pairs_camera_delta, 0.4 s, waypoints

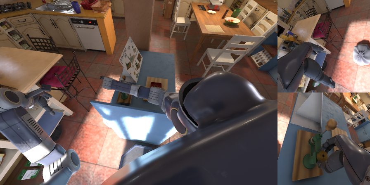R -132 -24 829, -1 56 83, 57 -68 46, 28, tips 15 25 124, 23 67 125, 5 68 125, -10 43 56, -22 42 51. L -452 62 506, 0 56 83, 58 67 -46, 96, tips 15 12 123, 21 -106 124, 4 -106 125, -13 -107 122, -28 -104 102. Base. Head -36 56. Camera 1663, 0 -56 -83

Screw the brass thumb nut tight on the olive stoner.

R: position x=+1 y=+0 z=-1 rotation rx=+0.1 ry=+7.6 rz=+10.6 grip=-15 thumb thumb_x=+3 thumb_y=+23 thumb_z=-8 index index_x=-1 index_y=-11 index_z=-3 middle middle_x=+0 middle_y=-11 middle_z=-4 ring ring_x=+0 ring_y=-1 ring_z=+0 little little_x=+1 little_y=-1 little_z=+1 | L: position x=+1 y=+0 z=+0 | base forward=+0 left=+0 turn_left=+0.0 | head pan=+0.1 tilt=+0.0
